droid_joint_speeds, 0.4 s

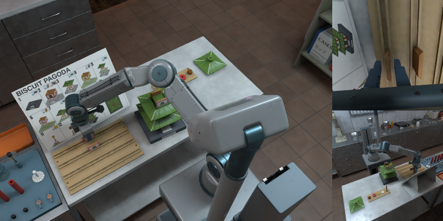R joints -3 61 60 84 -56 67 -18, 531 360 35, 0 0 -100, -100 -1 0, 24. Torso joints 484. Base. Camera -240 425 1195, 49 -30 -82, -53 -85 -1

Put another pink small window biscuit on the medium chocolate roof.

[0.00, 0.00, 0.00, 0.00, 0.00, 0.00, 0.00, 0.93, 0.000, 0.000, 0.000, 0.000]
